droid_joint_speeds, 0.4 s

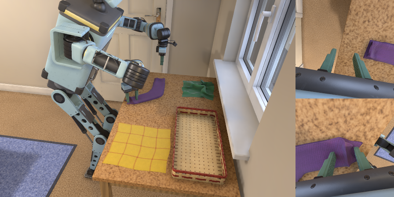R joints 108 24 -119 130 -120 70 -12, 292 -83 765, 3 2 -100, -81 -58 -4, 46. L joints 74 59 -56 118 70 -96 53, 432 302 847, 1 0 -100, 2 -100 0, 42. Torso joints 415. Base. Camera 538 -1200 1561, -11 82 -57, 99 15 2

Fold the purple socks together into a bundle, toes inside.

[0.00, -0.02, 0.01, -0.03, 0.01, 0.00, -0.01, 0.79, 0.00, 0.00, 0.00, 0.00, 0.00, 0.00, 0.00, 0.62, 0.000, 0.000, 0.000, 0.000]
